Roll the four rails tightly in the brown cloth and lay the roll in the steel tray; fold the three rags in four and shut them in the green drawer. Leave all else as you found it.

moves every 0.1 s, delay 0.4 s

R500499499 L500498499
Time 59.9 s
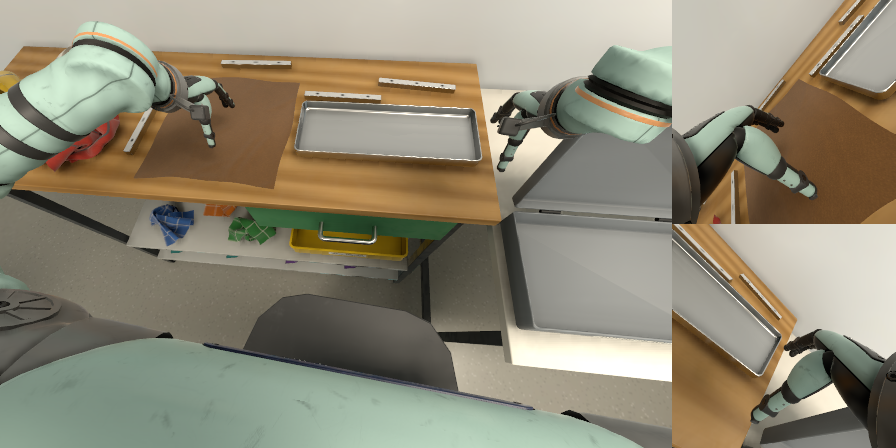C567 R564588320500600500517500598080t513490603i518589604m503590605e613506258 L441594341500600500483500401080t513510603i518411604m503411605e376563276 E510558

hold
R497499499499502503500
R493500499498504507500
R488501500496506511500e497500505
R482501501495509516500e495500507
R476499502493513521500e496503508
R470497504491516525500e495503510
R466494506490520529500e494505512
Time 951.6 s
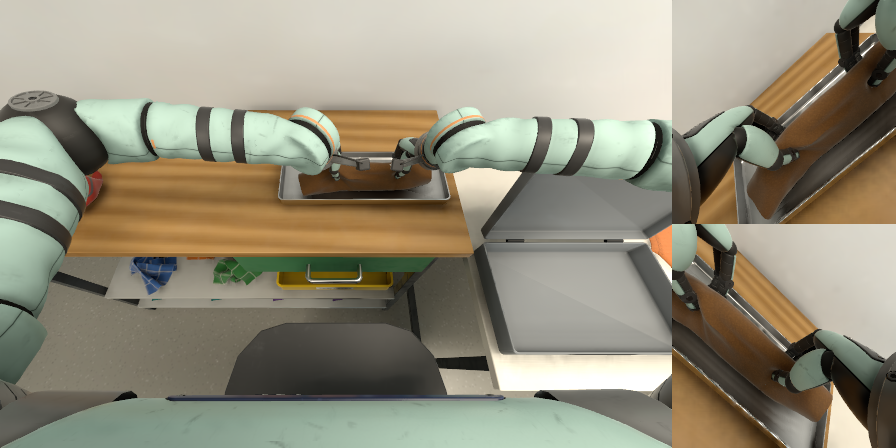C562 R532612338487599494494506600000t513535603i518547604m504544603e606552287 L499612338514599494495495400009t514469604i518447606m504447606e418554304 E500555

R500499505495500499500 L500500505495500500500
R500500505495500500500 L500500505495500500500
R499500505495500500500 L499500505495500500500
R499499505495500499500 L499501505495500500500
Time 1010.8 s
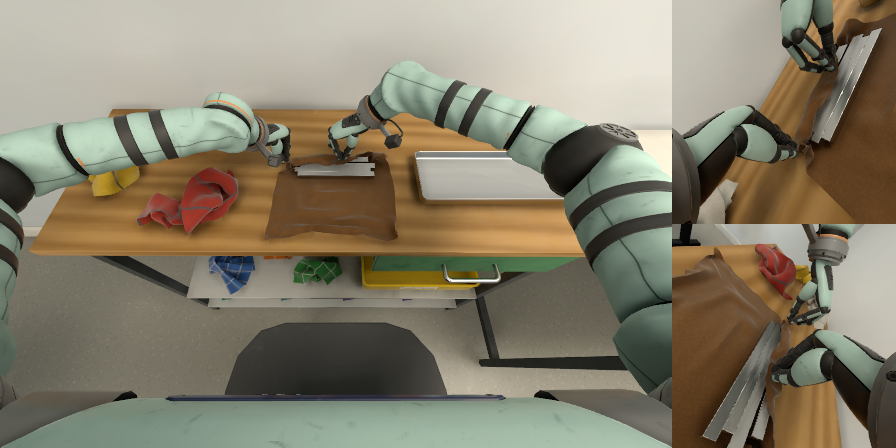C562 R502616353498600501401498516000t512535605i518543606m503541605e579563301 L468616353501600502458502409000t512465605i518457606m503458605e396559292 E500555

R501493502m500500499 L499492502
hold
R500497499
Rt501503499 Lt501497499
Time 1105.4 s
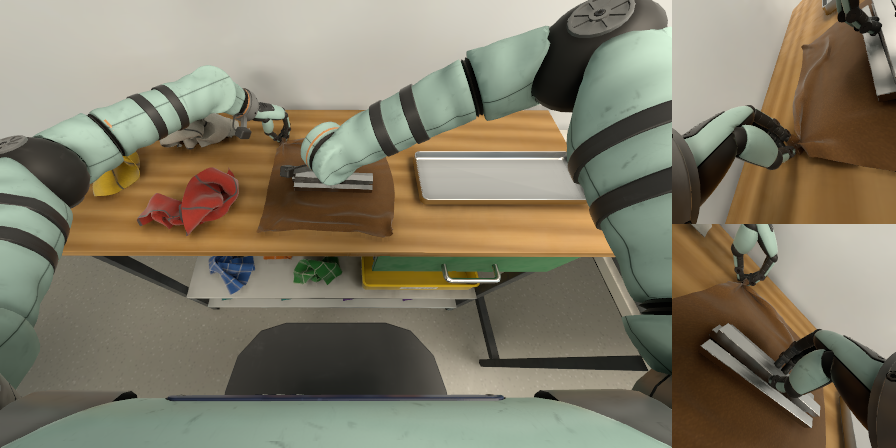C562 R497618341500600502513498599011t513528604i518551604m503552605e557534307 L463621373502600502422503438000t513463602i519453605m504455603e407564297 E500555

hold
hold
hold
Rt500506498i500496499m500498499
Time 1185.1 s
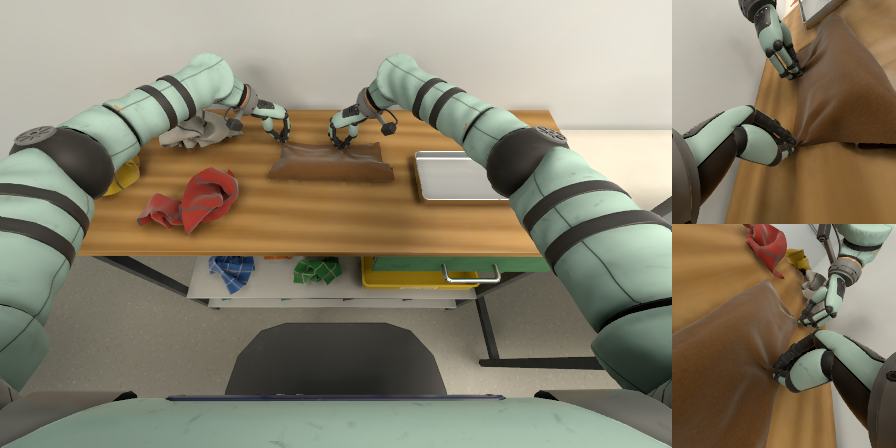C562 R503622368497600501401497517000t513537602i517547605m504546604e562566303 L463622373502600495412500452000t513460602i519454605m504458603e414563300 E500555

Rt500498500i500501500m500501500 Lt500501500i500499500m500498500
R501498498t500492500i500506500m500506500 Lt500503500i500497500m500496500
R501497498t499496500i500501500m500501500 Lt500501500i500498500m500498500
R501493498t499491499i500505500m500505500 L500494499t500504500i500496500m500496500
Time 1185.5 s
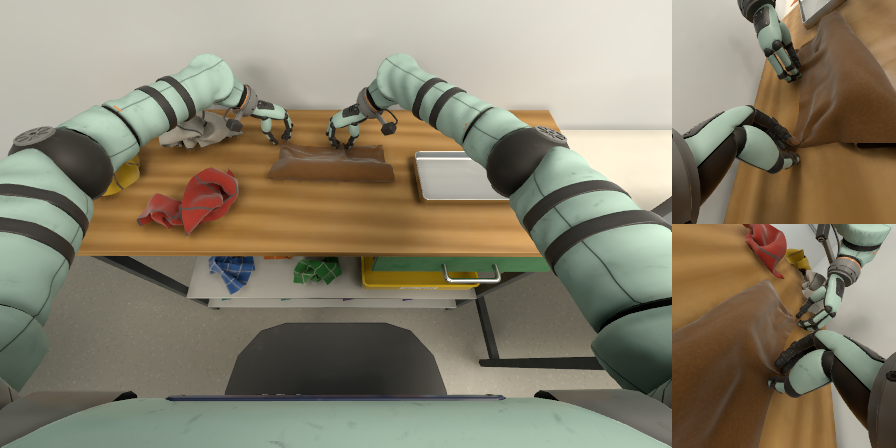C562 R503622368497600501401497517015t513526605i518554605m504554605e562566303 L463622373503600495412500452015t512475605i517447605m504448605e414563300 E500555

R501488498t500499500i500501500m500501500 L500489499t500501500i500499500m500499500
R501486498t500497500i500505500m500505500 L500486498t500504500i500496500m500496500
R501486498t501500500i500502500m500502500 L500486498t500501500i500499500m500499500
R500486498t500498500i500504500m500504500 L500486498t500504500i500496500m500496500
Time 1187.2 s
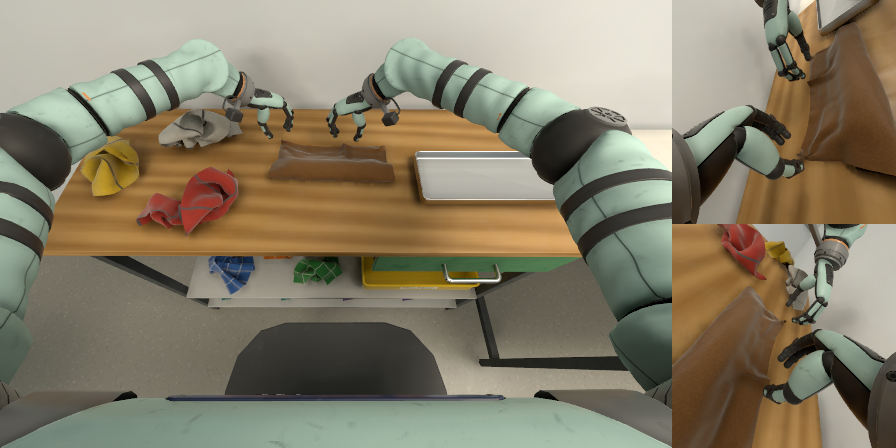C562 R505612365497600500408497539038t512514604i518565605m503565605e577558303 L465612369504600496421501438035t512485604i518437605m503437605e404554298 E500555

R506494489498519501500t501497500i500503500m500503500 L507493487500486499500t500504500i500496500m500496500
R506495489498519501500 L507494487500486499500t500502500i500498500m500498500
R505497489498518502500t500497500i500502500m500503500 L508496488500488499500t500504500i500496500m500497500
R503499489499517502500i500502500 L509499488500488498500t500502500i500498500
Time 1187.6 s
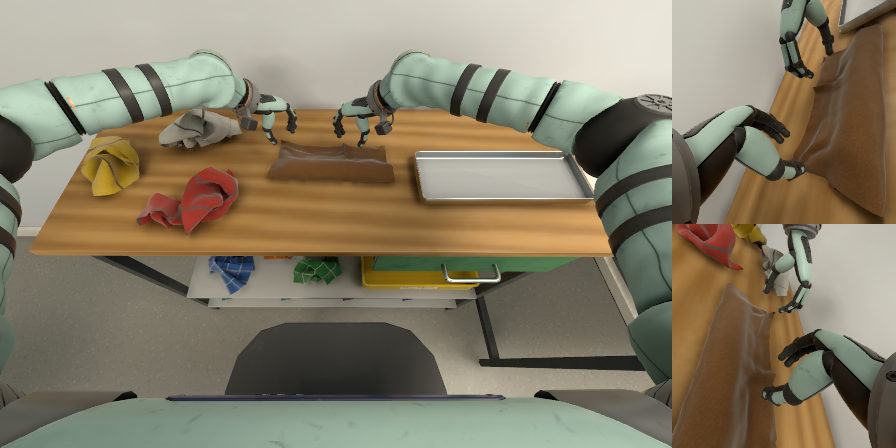C562 R507611362495600499421497561043t512512604i518567605m503567605e583554301 L468611365506600497434501425040t512487604i518434605m503434605e401549297 E500555

R503499489499517501500t500497500i500503500m500503500 L508500487499488498500t500504500i500497500m500497500
R503499489499518502500 L508500487499488498500t500502500
R503500488500518502500t500497500i500503500m500502500 L508499488500488498500t500503500i500497500m500497500
R503500488499517502500m500502500 L508499488500489498500
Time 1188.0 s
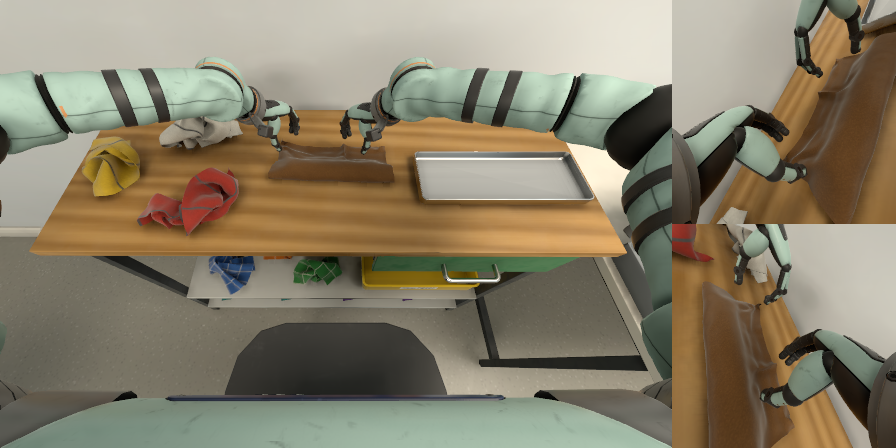C562 R510609358492600498441497581048t513509604i518570605m503570605e588549300 L471609360507600499450503413047t513490604i518431605m503431605e400545296 E500555

R503499489499517502500t500497500i500502500m500503500 L508499488499489498500t500503500i500497500m500497500
R503499489499517501500i500502500 L508500488499488499500t500503500
R503500489500517501500t500497500i500503500m500503500 L508500487499488499500t500503500i500497500m500497500
R503500490500516502500i500502500e496501502 L508499488500490498500
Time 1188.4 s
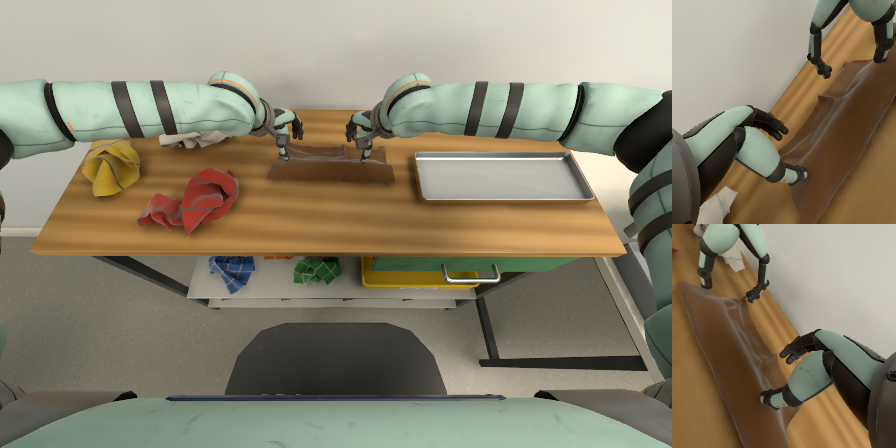C562 R511610353489599500465496594054t513506604i518573605m503573605e590550299 L474610355511599500467503406053t513493605i518428605m503428605e400547296 E500555

R501499493500510501500m500501500 L505499493500494499500t500502500
L501499497
hold
L500498499500500500500
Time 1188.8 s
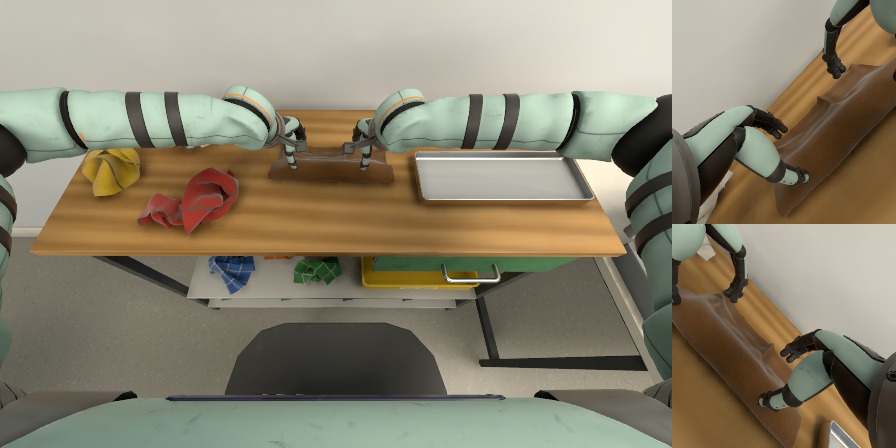C562 R512610348486599503493496600060t513503604i518576605m503576605e589551299 L478610349514599501487503401060t512497605i518424605m503424605e402549298 E500555

hold
hold
hold
R500499499
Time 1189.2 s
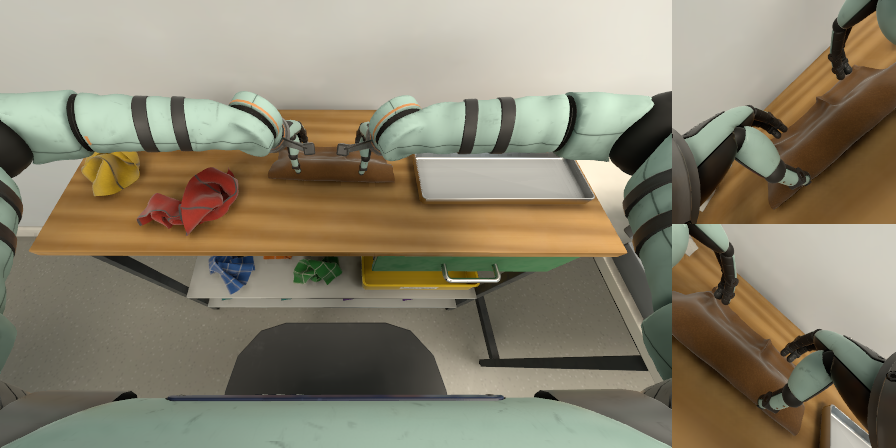C562 R512610347486599503499497600061t513502604i518576605m503577605e589551300 L479610348514599502490503401062t512498605i518423605m503424605e403549298 E500555

R500499499499500500500
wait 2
R500503499 L500503499
R500506499 L500507499
R500507499 L500508499
R500508499 L500508499
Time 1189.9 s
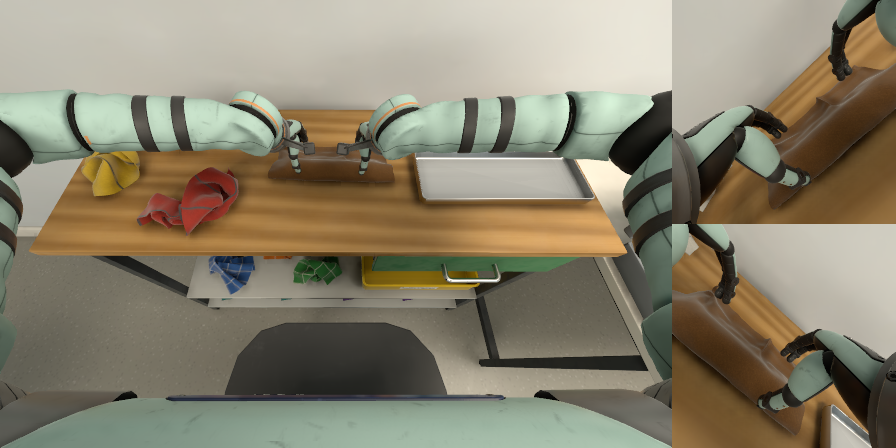C562 R512610347486599502499498600061t513502604i518576605m503577605e589551300 L479610348514599502490503401062t512498605i518423605m503424605e403549298 E500555

R500508499 L500507499
R500507499 L501506499
R500506499 L500506499
R500504499 L500505499
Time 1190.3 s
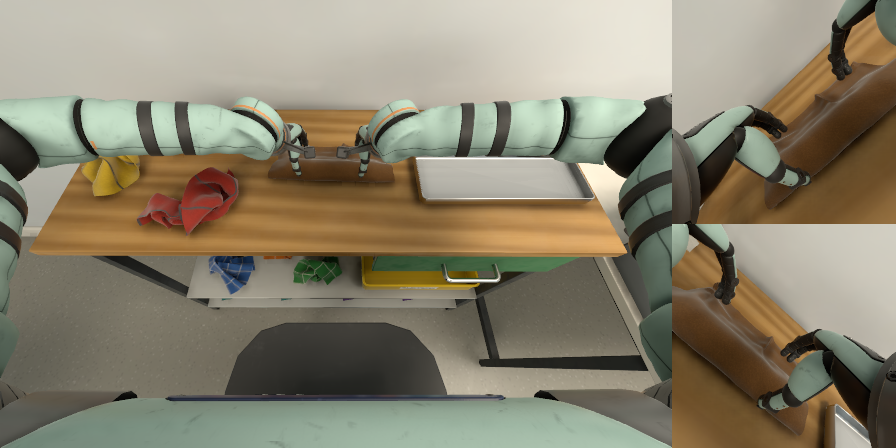C562 R512613347486599502499498600061t513502604i518576605m503577605e588552300 L479613349514599501490503401062t512498605i518423605m503424605e403551298 E500555

R500504499 L500503499
R500504499 L500503499e502501501
R500503498 L500504499e503500502
R500503499 L500504499e503502501
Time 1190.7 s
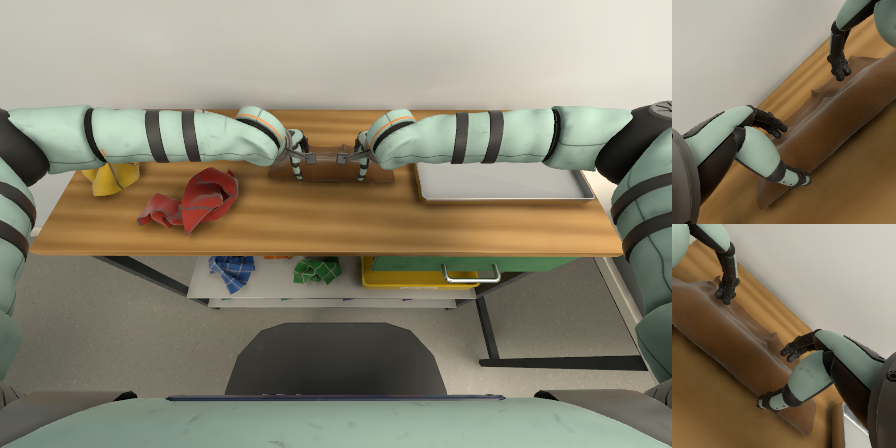C562 R512617347486599502499498600061t513502604i518576605m503577605e588555300 L479617349514599501490503401062t512498605i518423605m503424605e403553298 E500555

R500504499 L501503499
R500503499 L501503498
R500504499 L500504498
R500503499 L500503499
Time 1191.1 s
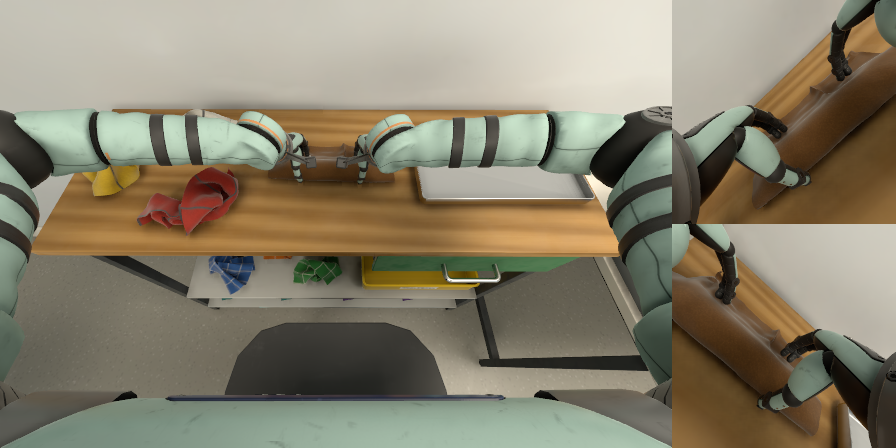C562 R512619347486599502499498600061t513502604i518576605m503577605e587556299 L479619349514599502490503401062t512498605i518423605m503424605e404554298 E500555

R500501499
hold
hold
Rt500502500i500498500m500498500 Lt500499500i500501500m500502500
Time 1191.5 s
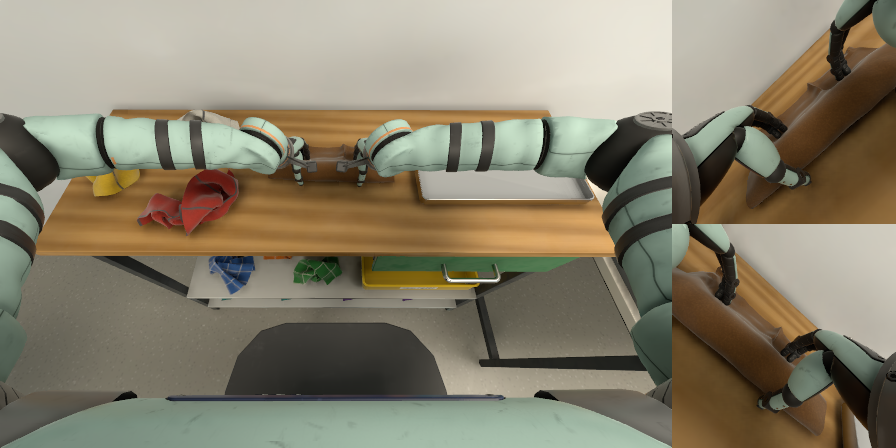C562 R512621348486599502499498600061t513502604i518576605m503577605e587558299 L479621349514599502490503401062t512498605i518423605m503424605e404555298 E500555

Rt500506500i500496500 Lt500497500m500501500
Rt500501500i500499500m500499500 Lt501486500i500508500m500505500
Rt500508500i500495500m500497500 Lt500499500i500501500m500501500
Rt500501500i500498500m500498500 L500499499t501488500i500508500m500505500
Rt500502500m500499500 Lt501481497i500513499m500509499
Rt500510500i500493500m500496500 Li500514499m500509499
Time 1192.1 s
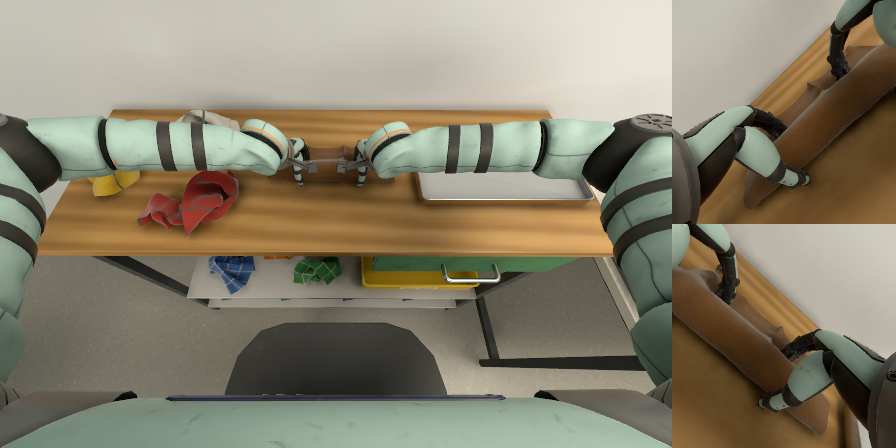C562 R512622348486599502499498600058t513504605i518575605m503575605e587559299 L479622349514599502490503401060t512497605i518424605m503425605e404556298 E500555

Rt501518498i500488499m500493499 Lt500487497m500509499
Rt501518497i500488499m500492499 L500498499t500490498i500510499m500507499
Rt502521495i499485498m500490499 Lt500493499i500508499m500506500
Rt501514497i499488498m500494499 Lt500498500i500503500m500502500
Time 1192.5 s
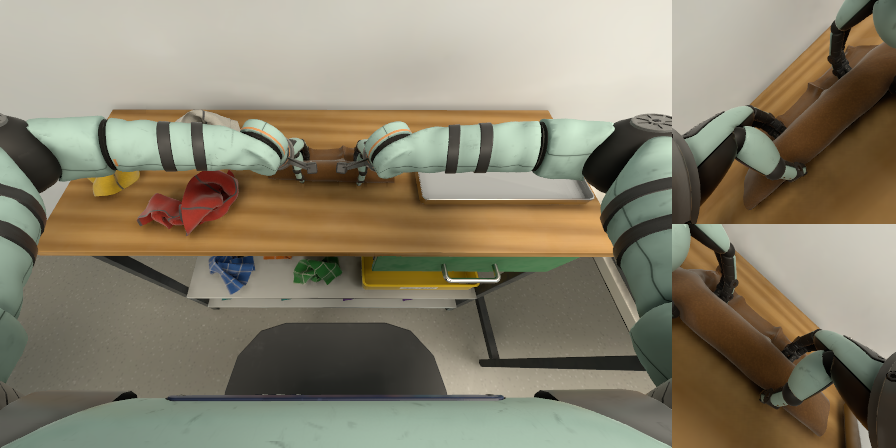C562 R512622347486599502499498600052t513508605i518572605m503573605e587559299 L479622349514599502490503401042t513485605i518432606m503430605e404556298 E500555

Rt501509499i500491499m500496500 Lt499503500i500499500m500499500
Rt500507499i500493499 Lt499504500
Rt500505499i500494499m500498500 Li500499500
Rt500506499m500497500 Lt500498500i500501500m500502500
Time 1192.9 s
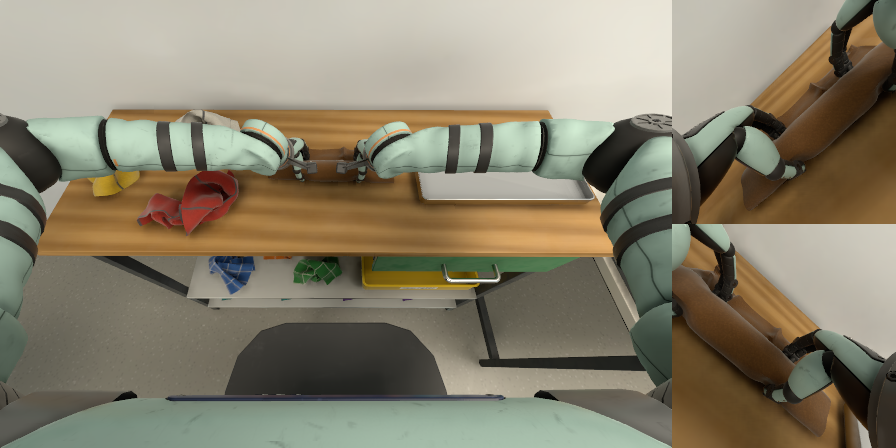C562 R512622347486599502499498600039t513515604i518568605m503567605e587559299 L479622349514599502490503401041t513486604i518433606m503432605e404556298 E500555

Rt501517497i500487498m500494499 Lt500495500i500505500m500505500
Rt502528492i499480496m500490498
Rt503535488i499475494m500488497 Lt500495500i500505500m500505500
Li500505500m500505500
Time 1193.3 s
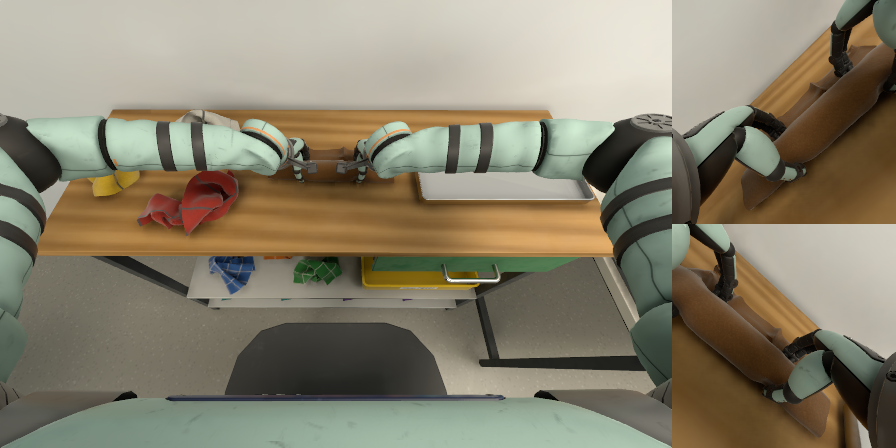C562 R512622347486599502499498600040t513514605i518567605m503567605e587559299 L479622349514599502490503401045t513489605i518432606m503431605e404556298 E500555

Rm501487497 Li500506500m500505500
Rt504536487i500475494 Lt500500499m500506500
Ri500474493m501486496 L500499499i500502499m500506499
Rt504537486 Lt500499500m500507499
R500499499m500485496 Lt500499500m500507499
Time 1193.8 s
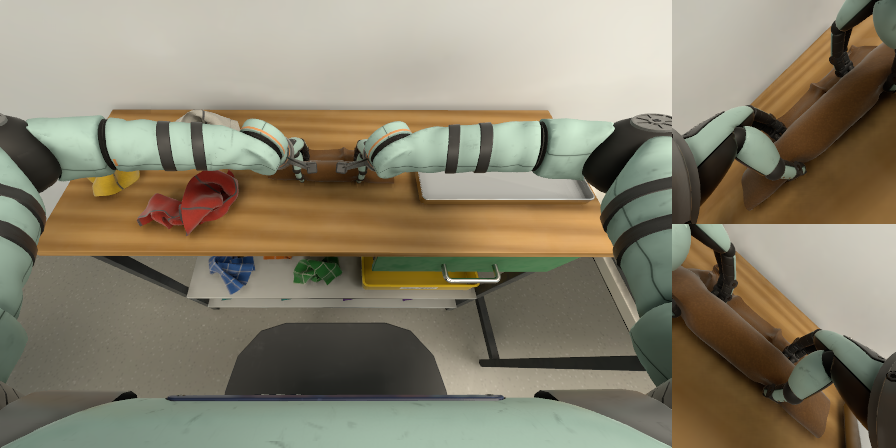C562 R512622347486599502499498600038t512515605i517566605m503566605e587559299 L479622349514599502490503401041t513488605i518434606m503435606e404556298 E500555

Ri499474493 Lt500496500i500502500m500502499
Lt501481497i499511498m500506497
Lt502469492i499519495m500511496
Lt503463488i499523493m501514495
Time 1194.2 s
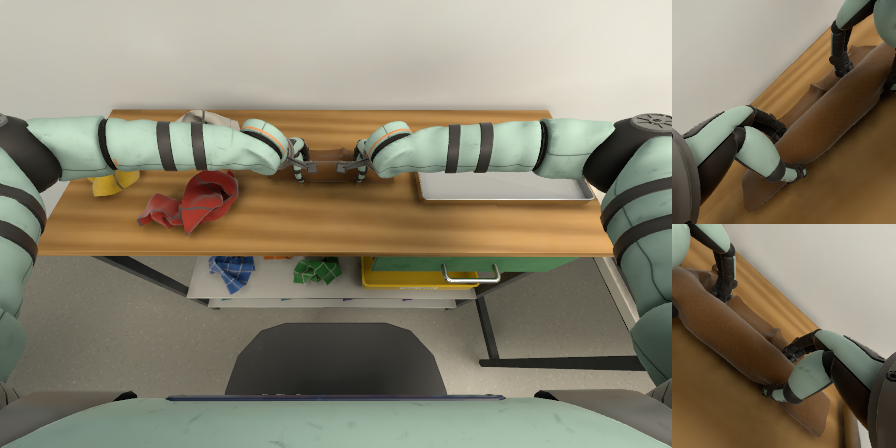C562 R512622348486599502499498600038t513515605i518566605m504566605e587559299 L479622349514599502490503401041t513490604i518436605m503437606e404556298 E500555

Lm501514496
hold
Lt503463488i499524493m500515495
Lt503462488i499525493m500516495
Lt503462487
Li499526492m501517495
Lt503461487
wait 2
L500498499
R500497499 L500497499
L500496499
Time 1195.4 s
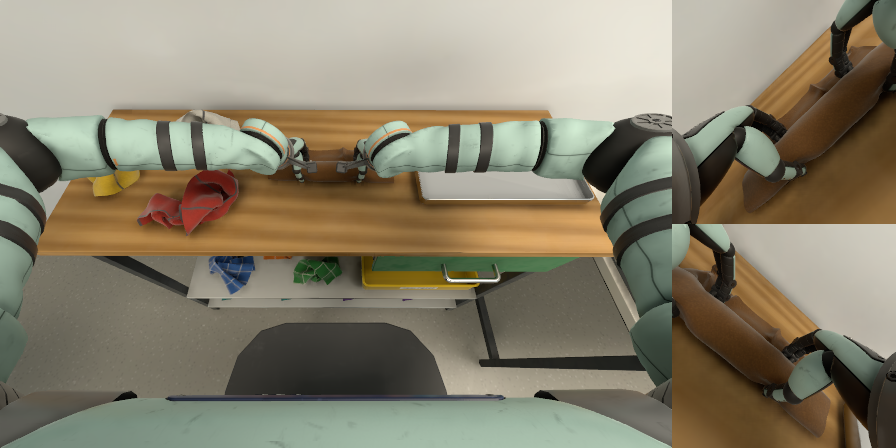C562 R512622348486599502499498600038t513515605i518566605m504566605e587559299 L479622349514599501490503401039t513489605i517437605m503437606e404556298 E500555

R500496499i499474493 L500495499
R501494498 Li500526492
R501494498i499474492m500485496 L500494498m501517495
R500493498i499473492 L500493498
R500493498t504538485 L500493498t503460486
R500493498 L500493498m500518494
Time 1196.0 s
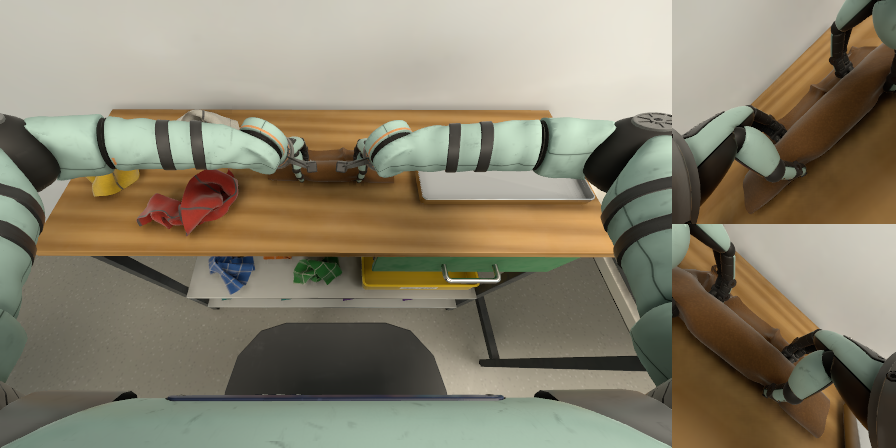C562 R512622347486599502499498600038t513514605i518565605m504566605e587558299 L479621349514599501490503401039t513489605i517437605m503438606e404555298 E500555

R500493498 L500493498i500526491
R500492498 L500492498
R501492498 L500492498t504459486
R501491498 L500491498
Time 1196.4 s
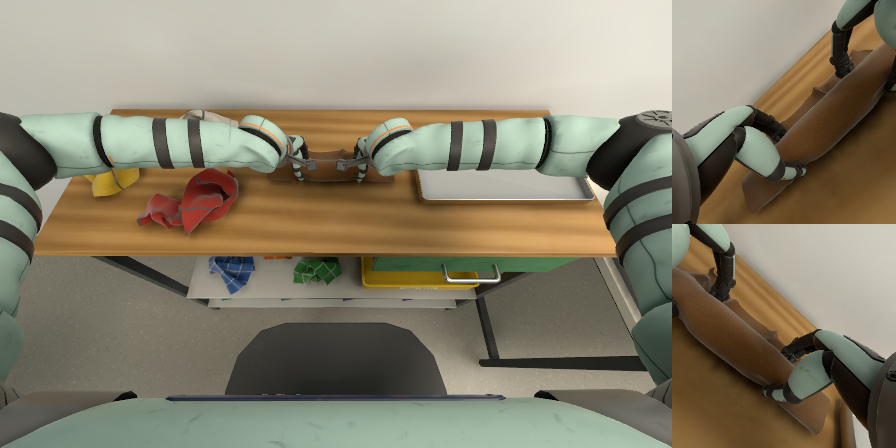C562 R512620347486599502499498600038t513514605i519565605m504565605e587557299 L479620348514599502490503401039t513489605i517438605m503438606e404554298 E500555

R500492498 L500492498
R500494498m499485496 L500494498
hold
hold
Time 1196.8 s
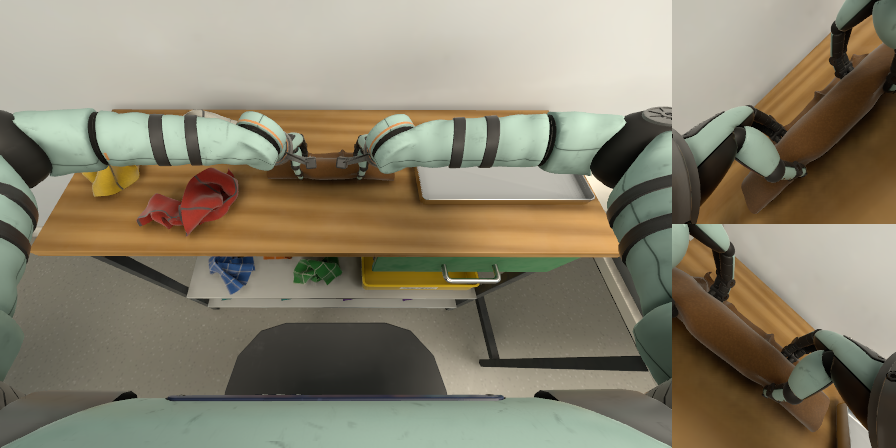C562 R512618347486599502499498600038t513514605i519565605m504565605e588556299 L479617348514599502490503401039t513489605i516438605m503438606e403553298 E500555

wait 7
R501494497 L501494498
R502491496 L502491497
R503490496t504539485i498473492m500484496 L502490496
R503490496 L502490496
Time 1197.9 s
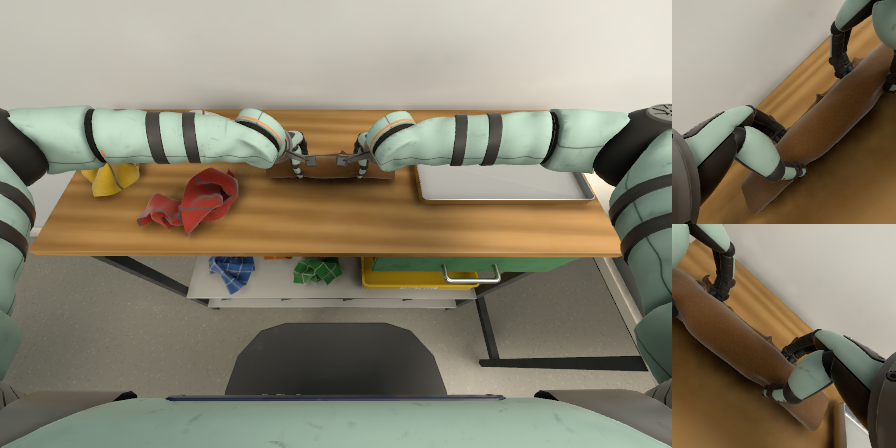C562 R512617347486599502499498600038t513514605i519565605m504565605e588556299 L479617348514599502490503401039t513489605i516438605m503438606e403553298 E500555

R503490496 L502490496
R503490497e502493500 L502490497
R503490497i499473492e502494500 L502491497
R503490496e502495500 L502491496
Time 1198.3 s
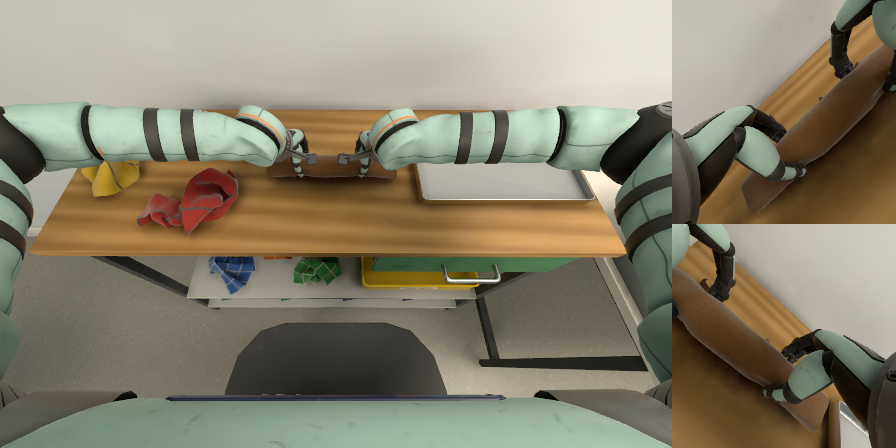C562 R513615346486599502499498600038t513514605i518565605m504565606e589554299 L480615347514599502490503401039t513489605i516438605m503438606e403552298 E500555

R503491496t504540485e502495500 L502490496
R503491496e502495499 L503490496
R504491493e504496498 L504491493500499500500
R506492490m500484495e507496497 L506492490
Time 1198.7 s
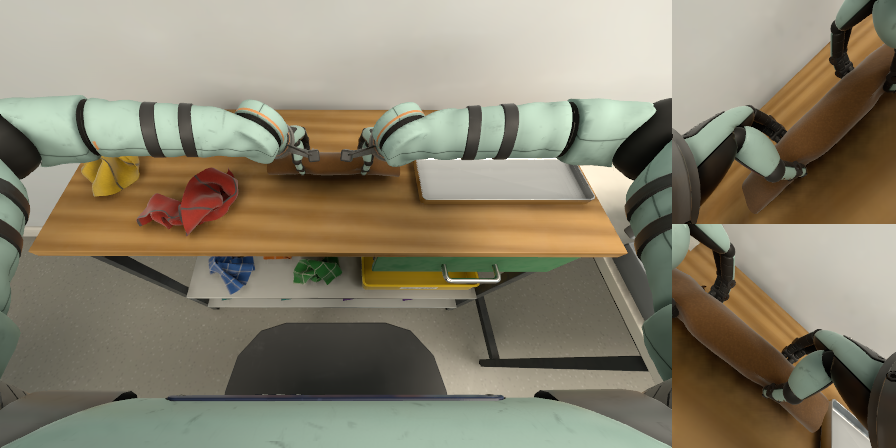C562 R514612345486599502499498600038t513514605i518565606m504565606e590552298 L481612346514599502490503401039t513489605i516438605m503438606e404550298 E500555

R508493489e508497496 L507493489
R508492490e508496496 L507492489
R507492489500499500500e509496495 L507493489500499500500
R507493489e508496495 L507493489
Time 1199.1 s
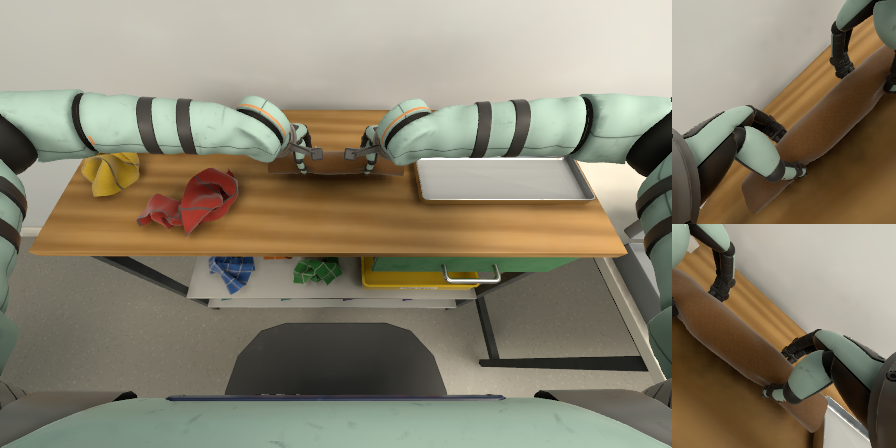C562 R516609343486599502499498600038t513514605i518565606m504565606e592550298 L483609344514599502491503400039t513489605i516438605m503438606e404548298 E500555

R507493490e507496496 L507492489
R507493489e507496496 L507493489
R507493489e508496495 L506493489500499500500
R507492490500499500500e509496494 L506492489
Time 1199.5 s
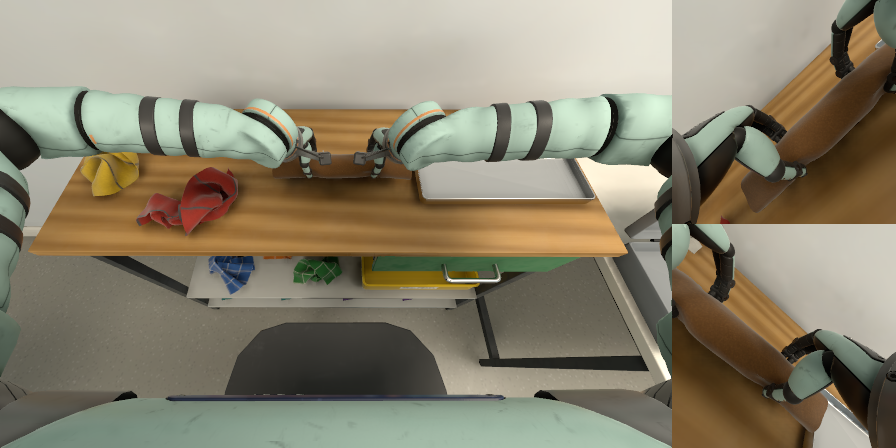C562 R519607339486599502498497600038t513514605i518565606m504565606e597548295 L486607340514599502491503400039t513489605i516438605m503438606e406547300 E500555

R507493489e507495495 L507493489
R507493489 L507493489500499500500
R506494490 L505494489
R504496489500499500500 L504496489
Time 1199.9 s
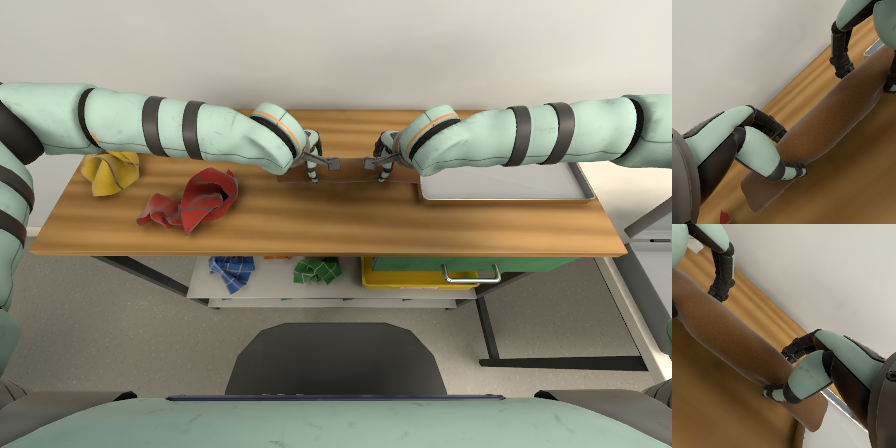C562 R522606335486599502498497600038t513514605i519565606m504565606e599546293 L489605336514599502492503400039t513489605i516438605m503438606e408547300 E500555

R504497489 L504497489500499500500
R504496489 L504497489
R504496489 L503496488
R504497489500499500500 L503496488499499500500
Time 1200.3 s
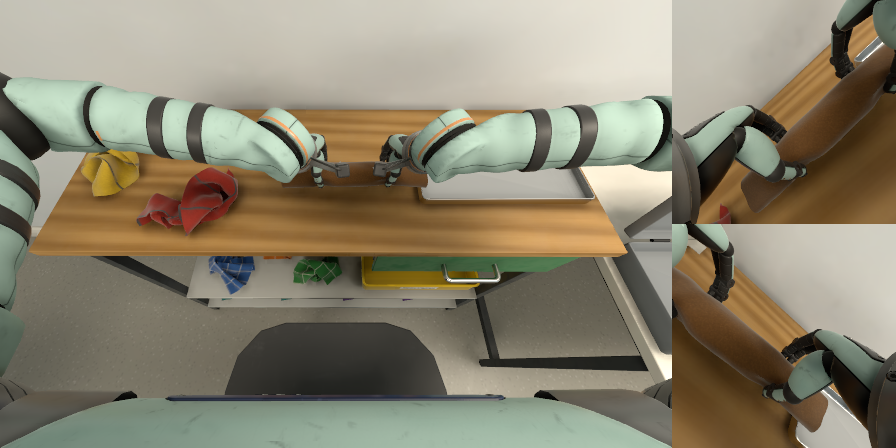C562 R525604331486599502497497600038t513514605i519565606m504565606e603545291 L491604332514599502493503400039t513489605i516438605m503438606e410546302 E500555

R504497489 L503497489
R504497489 L503497489500499500500
R503496489 L503496489
R504496489500499500500 L503496488500499500500
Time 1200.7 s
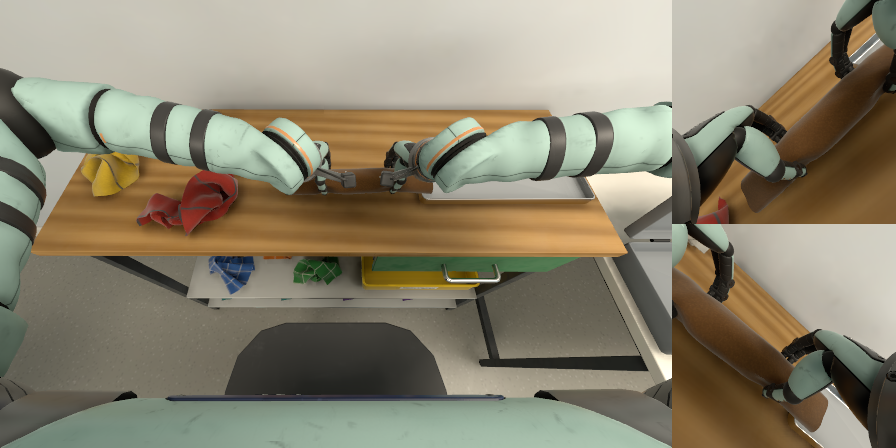C562 R526604327486599502496497600038t513514605i519565606m504565606e605544289 L493604327514599502493503400039t513489605i516438605m503438606e412546302 E500555

R504496489 L504497488
R503497490 L503497489
R502497492 L502497491
R501497493 L501497493
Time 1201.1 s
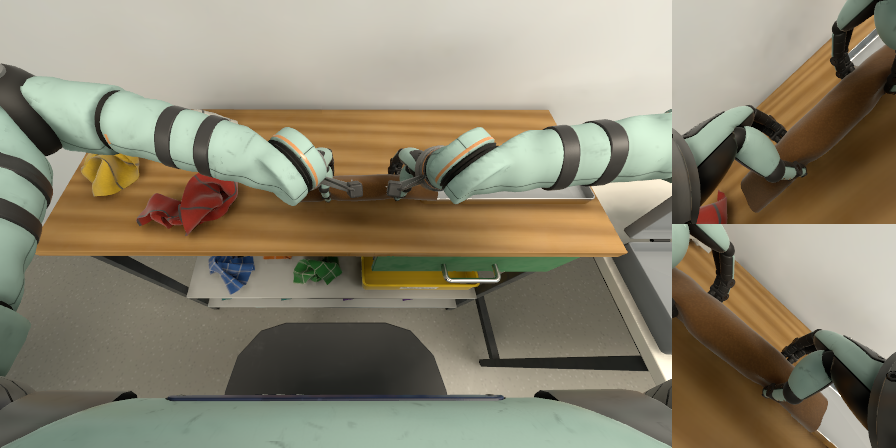C562 R528604322486599502495497600038t513514605i519565606m504565606e608544287 L495603322514599502494503400039t513489605i516438605m503438606e415545303 E500555

R501497494 L501497494
R501497494 L500497495
hold
L499497498
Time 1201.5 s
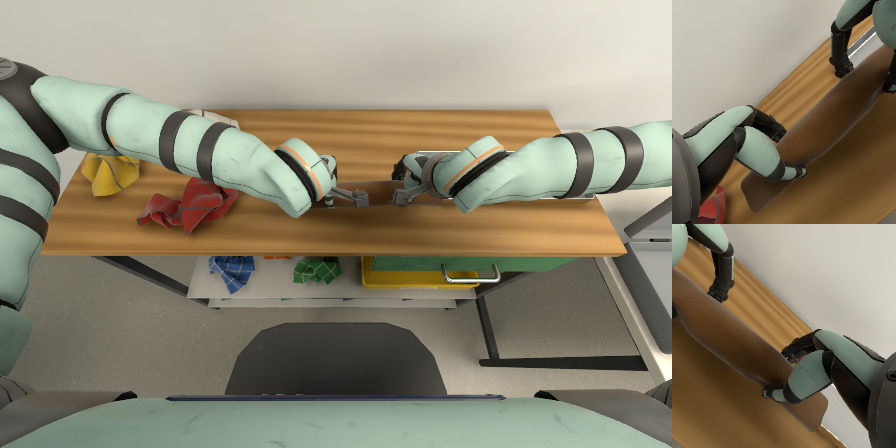C562 R530604319485599502495498600038t513514605i518565606m504565606e609544285 L497604319514599502495503400039t513489605i516438605m503438606e416545304 E500555

hold
hold
L499496499500499500500 B500498500
B500492500
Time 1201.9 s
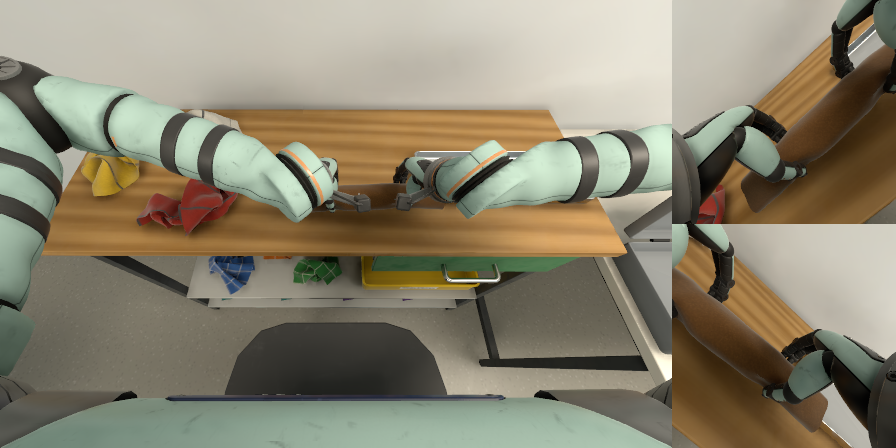C562 R530604318485599502495498600038t513514605i518565606m504565606e610544285 L497604318514599502495503400039t513489605i516438605m503438606e417545304 E500555

L500497498 B500481500
B500470500
B500460500
B500451500
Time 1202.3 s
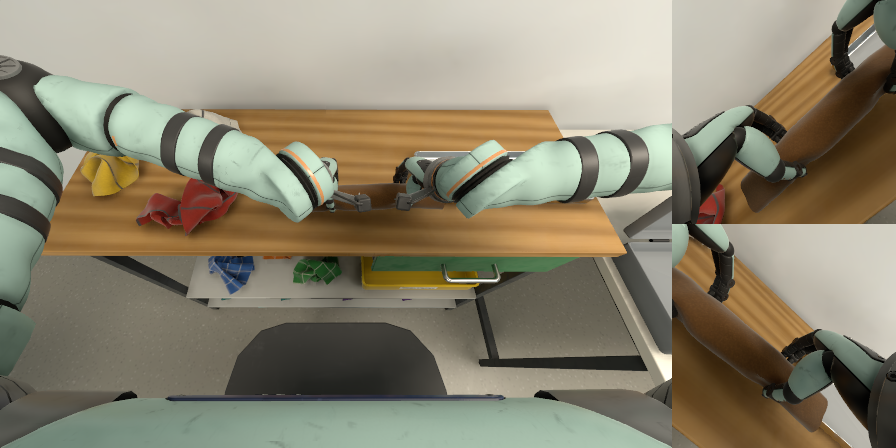C562 R530604318486599502495498600038t513514605i519565606m504565606e611544285 L497603318514599502495503400039t513489605i516438605m503438606e419545304 E500555

B500444500
B500440500
B500436501
B500435501
